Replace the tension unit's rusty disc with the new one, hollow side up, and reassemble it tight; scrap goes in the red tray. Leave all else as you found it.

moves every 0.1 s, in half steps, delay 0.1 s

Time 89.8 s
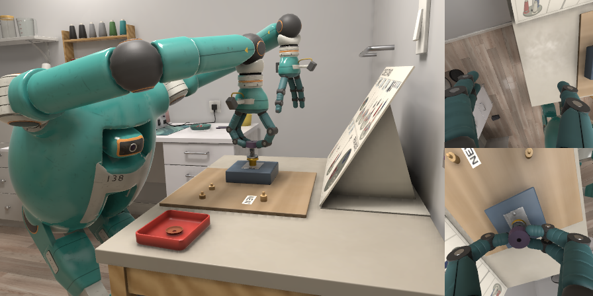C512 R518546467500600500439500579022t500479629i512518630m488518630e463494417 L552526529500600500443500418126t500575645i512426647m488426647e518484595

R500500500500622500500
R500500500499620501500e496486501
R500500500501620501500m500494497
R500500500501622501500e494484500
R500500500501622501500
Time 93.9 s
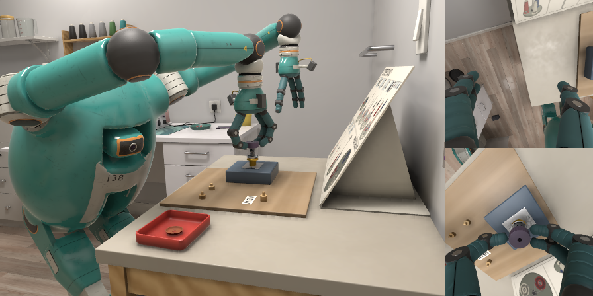C512 R518546467500600500563500578033t500474629i512525631m488524631e462490417 L552526529500600500443500418126t500575645i512426647m488426647e518484595

R500502500500380500500
R500498500500380500500
R500500500499380499500e503510500
R500500500499378499500
R501500501499378499500
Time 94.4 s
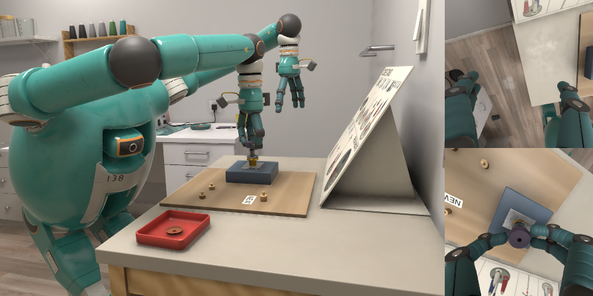C512 R518546467500600500458500591033t500474629i512525631m488524631e463494417 L552526529500600500443500418126t500575645i512426647m488426647e518484595

R501502501500380500500e501510501
R501500499499380499500
R500500500499380499500
R500500500500380500500e501504499
R500500500500380500500
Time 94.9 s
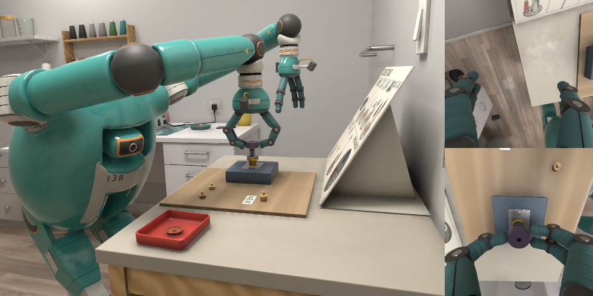C512 R518546467500600500400500502033t500474629i512525631m488524631e464496417 L552526529500600500443500418126t500575645i512426647m488426647e518484595

R500498500499386499500
R499500501499428499500
R500500500500474500500
hold
hold
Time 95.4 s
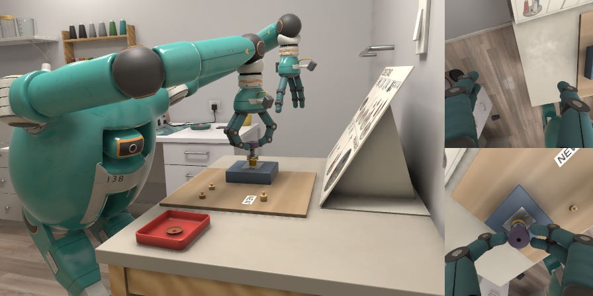C512 R518546467500600500413500450033t500474629i512525631m488524631e464497417 L552526529500600500443500418126t500575645i512426647m488426647e518484595

R500500500500502500500t500504500i500496500m500496500
R500500500500506500500t500505500i500495500m500495500
R500500500500514500500i500495500m500495500
R500500500500526500500t500499500i500495500m500495500
R500500500500548500500t500498500i500495500m500495500e497490497
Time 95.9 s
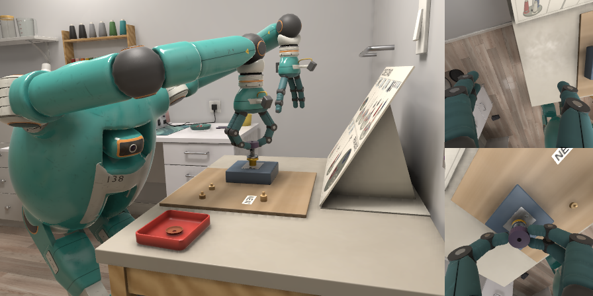C512 R518546467500600500410500457025t500478630i512520631m488520631e464497417 L552526529500600500443500418126t500575645i512426647m488426647e518484595

R500500500500572500500t500499500i500499500m500499500
R500500500500596500500t500502499i500498499m500498499
R500500500501612501500t500505498i500497498m500497498
R501502499501620501500t500506497i500496497m500495497e499488501
R501500499500620500500
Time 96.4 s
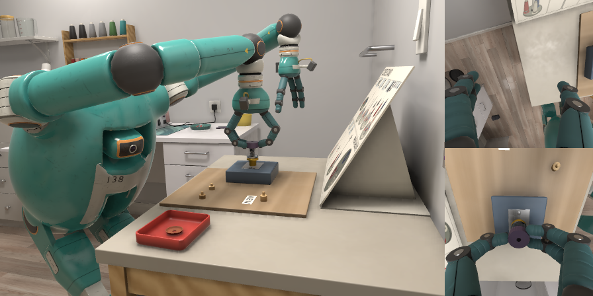C512 R518546467500600500411500546023t500478629i512518630m488518630e463495417 L552526529500600500443500418126t500575645i512426647m488426647e518484595

R500500500500620500500t500506498i500494498m500494498
R500500500501622501500e496490498
R500500500501622501500
R500500500501620501500
R500500500501620501500e497490500
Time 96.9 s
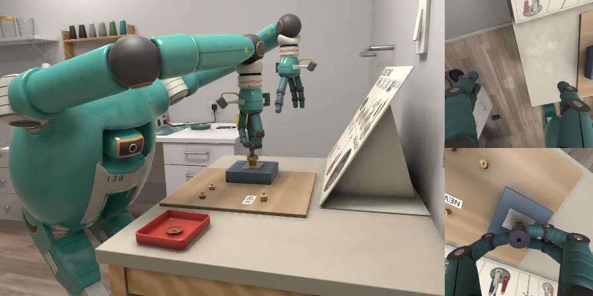C512 R518546467500600500491500600022t500479629i512517630m488518630e463493417 L552526529500600500443500418126t500575645i512426647m488426647e518484595

R500500500500622503500
R500500500500622503500e498486504
R500500500500622500500
R499500499500620500500e496482501
R500500500501620501500
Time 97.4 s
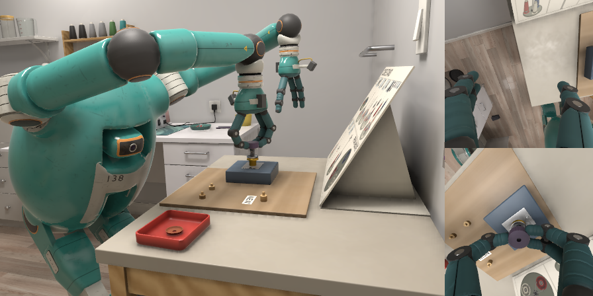C512 R518546467500600500591500542022t500479629i512517630m488518631e462489418 L552526529500600500443500418126t500575645i512426647m488426647e518484595

R500500500501622501500
R500500500501622501500e496480504
R499500501500620500500
R499500501500620500500
R499500501501620501500e497484505
